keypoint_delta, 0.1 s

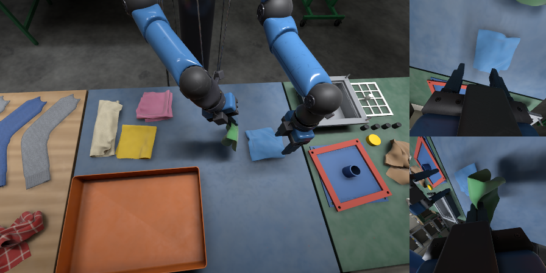R 124 533 280, 57 82 0, -82 57 1, 6. L 303 572 224, 1 99 -11, -13 11 99, 60. Base. Camera 704, 5 92 39, 100 -6 0

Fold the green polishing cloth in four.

R508508500509490500521486500 L500500500 B500500500
